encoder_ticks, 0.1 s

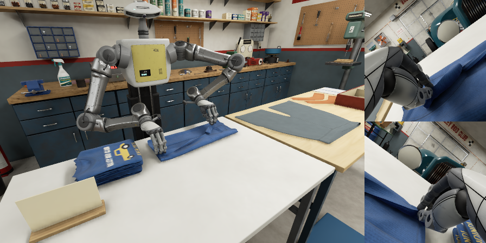R joints 10 30 -44 116 -30 -62 64, 596 -173 31, 50 -1 -86, 86 0 50, 0, tips 19 50 131, 24 64 136, 7 59 134, -11 57 131. L joints 65 54 -124 131 -26 -94 131, 516 173 47, 50 0 -87, -87 0 -50, 0, tips 19 -52 131, 24 -64 137, 6 -57 134, -11 -54 131. Torso joints 718. Base. Camera 1194 -411 450, -79 46 -41, 51 86 -3
2161,2393,1545,3371,1712,1341,2780,0,19,50,131,24,64,136,7,59,134,-11,57,131,2787,2666,635,3538,1750,982,3538,0,19,-52,131,24,-64,137,6,-57,134,-11,-54,131,718,0,0,2048

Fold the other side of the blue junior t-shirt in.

2159,2392,1545,3366,1708,1346,2783,0,21,70,121,22,46,128,6,54,132,-11,57,131,2780,2658,632,3525,1745,983,3545,0,21,-71,121,21,-42,128,6,-51,131,-12,-54,131,718,0,0,2048
